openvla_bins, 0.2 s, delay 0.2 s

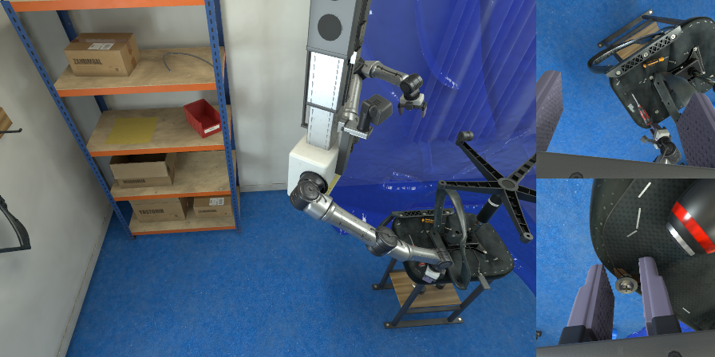R 777 478 1602, 1 70 72, 55 -60 58, 24. L 712 -326 1629, 34 61 72, 78 24 -58, 94. Base. Camera 1585, -1 -70 -72

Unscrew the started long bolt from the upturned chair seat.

128 128 128 129 187 189 66 128 128 128 128 128 128 255 128 128 128
